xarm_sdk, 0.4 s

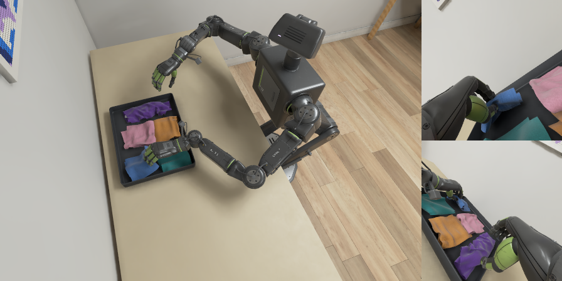R 527 -222 927, 37 17 -92, 83 39 40, 56, tips 15 12 124, 21 82 126, 4 83 125, -12 83 121, -27 85 109. L 688 82 841, 70 0 -71, -71 0 -70, 1, tips 16 -40 122, 22 -55 125, 4 -56 125, -13 -50 122, -27 -53 110. Base. Camera 610 660 1835, -18 -49 -85, -94 33 0
right.set_servo_cartesian([527.4, -221.6, 926.7, 156.2, 0.0, 115.1])
right.set_gripper_position(492)
right.move_thumb(15.0, 11.7, 124.4)
right.move_index(20.8, 82.0, 125.7)
right.move_middle(4.0, 82.6, 125.4)
right.move_ring(-12.4, 83.2, 121.4)
right.move_little(-27.4, 85.4, 109.0)
left.set_servo_cartesian([688.2, 81.7, 840.6, -135.4, -0.2, -89.8])
left.set_gripper_position(9)
left.move_thumb(16.1, -39.7, 122.2)
left.move_index(21.8, -55.3, 125.1)
left.move_middle(4.4, -56.2, 125.0)
left.move_ring(-12.9, -50.3, 122.1)
left.move_little(-27.3, -52.9, 109.6)
base.move(0.0, 0.0, 0.0)

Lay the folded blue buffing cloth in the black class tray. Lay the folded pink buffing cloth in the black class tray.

right.set_servo_cartesian([527.4, -221.7, 926.7, 156.2, 0.0, 115.1])
right.set_gripper_position(496)
right.move_thumb(15.1, 11.4, 124.4)
right.move_index(20.8, 81.8, 125.7)
right.move_middle(4.0, 82.8, 125.3)
right.move_ring(-12.4, 83.0, 121.4)
right.move_little(-27.5, 85.3, 109.2)
left.set_servo_cartesian([680.3, 80.3, 826.7, -139.5, -0.1, -89.8])
left.set_gripper_position(0)
left.move_thumb(16.9, -50.7, 118.0)
left.move_index(20.7, -47.0, 121.9)
left.move_middle(4.6, -52.5, 123.1)
left.move_ring(-12.9, -50.1, 122.1)
left.move_little(-27.2, -53.7, 109.5)
base.move(-0.2, 0.1, 0.0)
